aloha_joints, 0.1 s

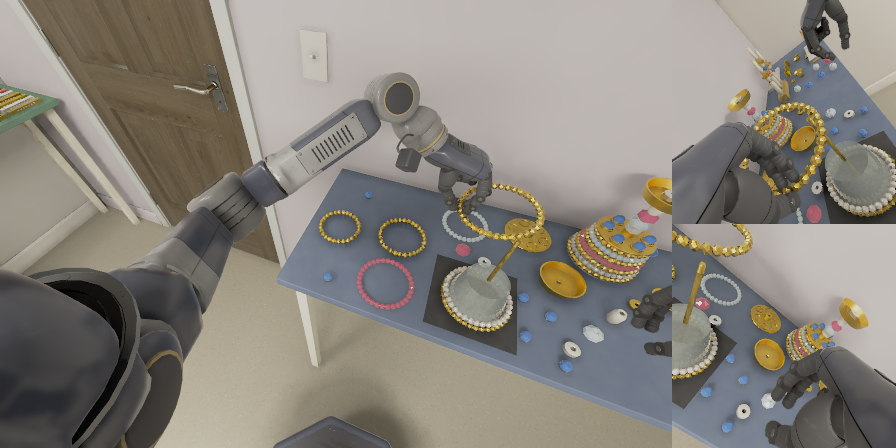R joints 96 103 -89 124 80 -52 36, 402 -329 215, 0 0 -100, 100 0 0, 19, tips 15 30 125, 24 64 125, 7 64 125, -10 40 66, -21 39 60. L joints 16 71 -56 74 86 -73 -33, 539 -50 240, 4 -20 -98, -17 96 -21, 7, tips 15 -35 125, 24 -57 125, 7 -58 126, -10 -42 56, -22 -42 51. Torso joints 593. Base. Camera 106 26 630, 60 23 -76, 36 -93 0
[0.287, 1.240, -0.974, 1.287, 1.509, -1.280, -0.583, 0.07, 0.015, -0.035, 0.125, 0.024, -0.057, 0.125, 0.007, -0.058, 0.126, -0.010, -0.042, 0.056, -0.022, -0.042, 0.051, 1.669, 1.796, -1.553, 2.162, 1.402, -0.903, 0.625, 0.20, 0.015, 0.030, 0.125, 0.024, 0.064, 0.125, 0.007, 0.064, 0.125, -0.010, 0.040, 0.066, -0.021, 0.039, 0.060, 0.593, 0.000, 0.000, 0.000]

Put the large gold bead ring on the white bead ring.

[0.239, 1.242, -0.947, 1.298, 1.570, -1.320, -0.651, 0.00, 0.017, -0.056, 0.117, 0.022, -0.048, 0.122, 0.006, -0.047, 0.121, -0.010, -0.042, 0.056, -0.021, -0.041, 0.052, 1.668, 1.796, -1.553, 2.161, 1.403, -0.903, 0.625, 0.20, 0.015, 0.030, 0.125, 0.024, 0.064, 0.125, 0.007, 0.064, 0.125, -0.010, 0.040, 0.066, -0.021, 0.039, 0.060, 0.593, 0.000, 0.000, 0.000]
